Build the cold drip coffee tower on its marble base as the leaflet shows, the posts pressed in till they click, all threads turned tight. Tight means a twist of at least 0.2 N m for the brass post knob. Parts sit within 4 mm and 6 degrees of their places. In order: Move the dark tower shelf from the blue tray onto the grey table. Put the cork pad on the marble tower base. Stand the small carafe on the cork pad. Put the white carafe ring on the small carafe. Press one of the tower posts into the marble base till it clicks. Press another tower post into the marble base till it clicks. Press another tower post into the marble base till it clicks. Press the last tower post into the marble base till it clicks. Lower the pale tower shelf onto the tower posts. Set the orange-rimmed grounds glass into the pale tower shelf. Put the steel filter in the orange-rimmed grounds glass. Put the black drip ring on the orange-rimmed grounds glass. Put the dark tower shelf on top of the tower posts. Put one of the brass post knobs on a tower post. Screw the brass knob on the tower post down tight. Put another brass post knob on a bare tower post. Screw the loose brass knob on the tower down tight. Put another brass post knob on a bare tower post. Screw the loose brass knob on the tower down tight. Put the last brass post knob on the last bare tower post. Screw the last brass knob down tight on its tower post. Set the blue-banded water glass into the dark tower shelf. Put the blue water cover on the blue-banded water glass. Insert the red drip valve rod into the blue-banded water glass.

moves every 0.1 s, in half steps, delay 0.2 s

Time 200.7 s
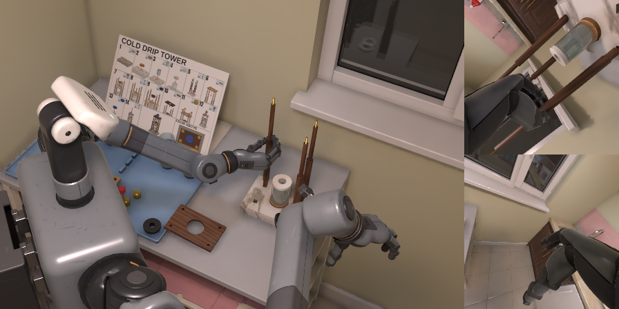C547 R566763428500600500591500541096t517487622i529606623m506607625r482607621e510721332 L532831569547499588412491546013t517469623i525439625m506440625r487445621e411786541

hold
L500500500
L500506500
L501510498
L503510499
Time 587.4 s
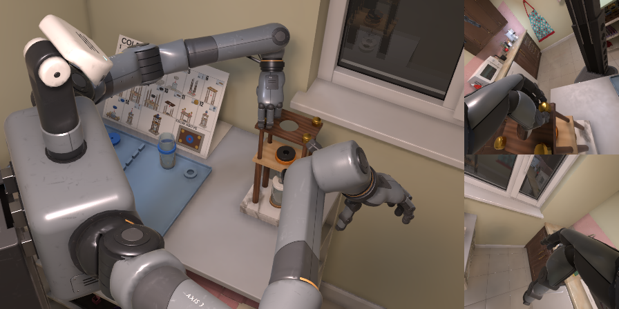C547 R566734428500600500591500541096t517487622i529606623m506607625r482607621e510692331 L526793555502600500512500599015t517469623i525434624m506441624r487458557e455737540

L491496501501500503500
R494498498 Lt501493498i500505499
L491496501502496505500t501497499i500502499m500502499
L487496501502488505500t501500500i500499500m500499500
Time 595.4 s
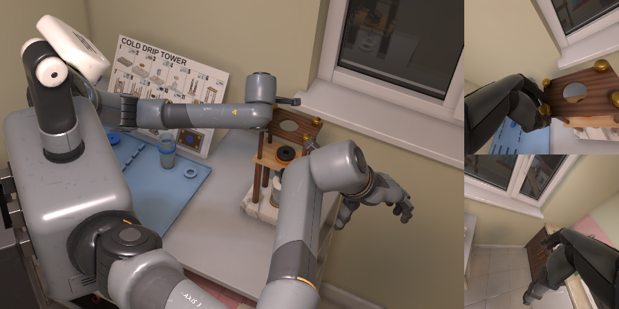C547 R566733428500600500591500541096t517487622i529606623m506607625r482607621e510692331 L524793555500600501499501400027t517475624i525431625m506432625r487460566e436766529

L500500500
hold
hold
Lt500497500i500504500m500503500
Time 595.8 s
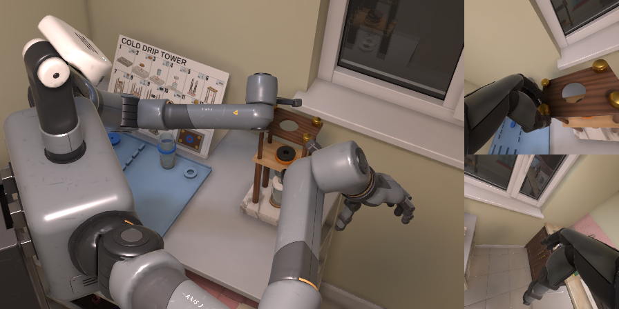C547 R566733428500600500591500541096t517487622i529606623m506607625r482607621e510692331 L525793555500600501499501400027t517475624i525431625m506432625r487460567e436766529

L501500498500502500500t500494500i499506500m500506500
L502500496500504500500i499506500
L501500498500506500500t500499500i499506500m500506500
L500500500500510500500t500501500i500501500m500506500
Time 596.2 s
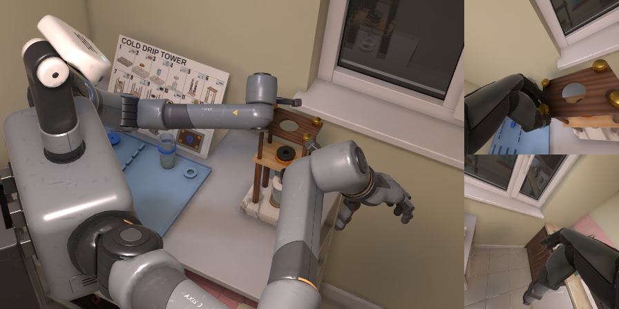C547 R566733428500600500591500541096t517487622i529606623m506607625r482607621e510692331 L525793555500600501498501400020t517472624i525435625m506435625r487460567e436766529

L500500500500522500500i500501499m500506500
L500500500500536500500t501493499i500505499m500501499
L498500499500564500500t501488497i499507498m500501498r500500497
L499500497500590500500t501491498i500506499m500499499
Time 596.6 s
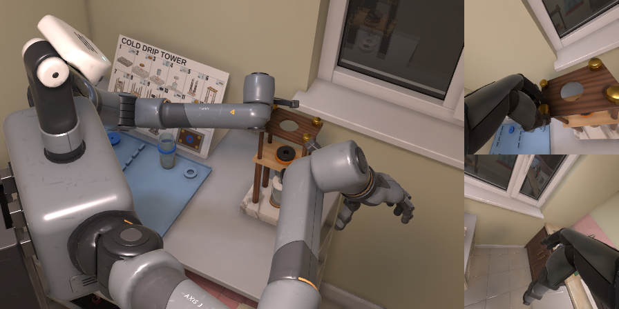C547 R566733428500600500591500541096t517487622i529606623m506607625r482607621e510692331 L525793555499600501485501401019t516474624i525436625m506440626r487460567e432766531

L498500499500600500500t500492498m500502499r500500497
L500500500499602502500t500492498i499507498r500500497
L500500500499602502500t500491498i499508498m500504498r500500497
L498500499498604499500t501490497i499509497r500500497
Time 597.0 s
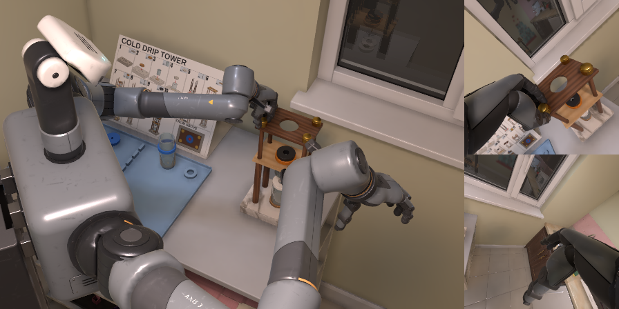C547 R566733428500600500591500541096t517487622i529606623m506607625r482607621e510692331 L525793555499600501427500431016t517470624i525436626m506439625r487460563e417760539

L498500499498604499500t501489497m500505498r500500497
L498500499499604502500t501488497
L498500499499604502500r500499498
L500498500497602501500r500499498
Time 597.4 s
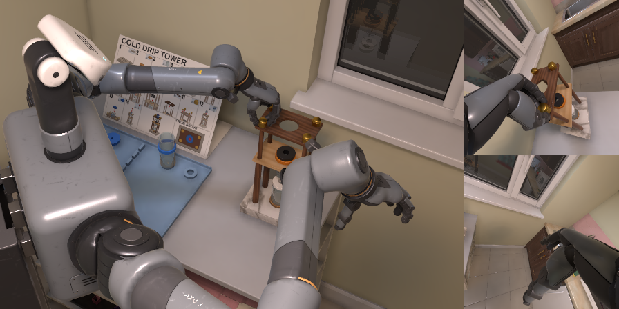C547 R566733428500600500591500541096t517487622i529606623m506607625r482607621e510692331 L525793555499600503401498512015t516470623i525437625m506439624r487460559e413748546

L500498500497602501500t502488497
L500498500498604499500
L500498500500604500500r500499499
L500498500500604500500
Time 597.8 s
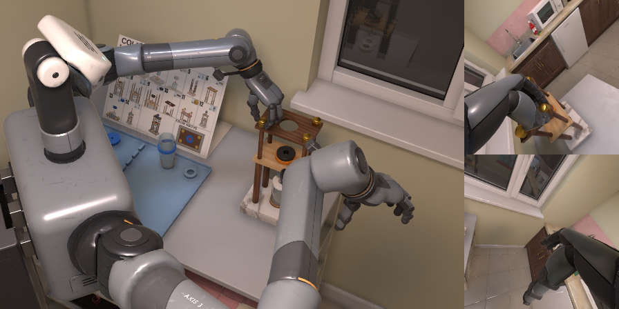C547 R566733428500600500591500541096t517487622i529606623m506607625r482607621e510692331 L525793555500600502430498572015t516470624i525437625m506439624r487459557e429744547

L501500498500604500500
L501498498500596500500
L500498500501560503500
L500498500
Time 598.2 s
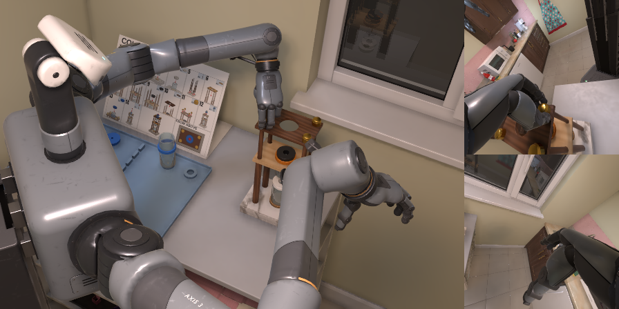C547 R566733428500600500591500541096t517487622i529606623m506607625r482607621e510692331 L525793555502600500501500600015t517470624i525437625m506440624r487458557e452738541

hold
hold
Lt500492498i500506499m500502499r500499500
Lt500497500i500502500m500501500r500499500
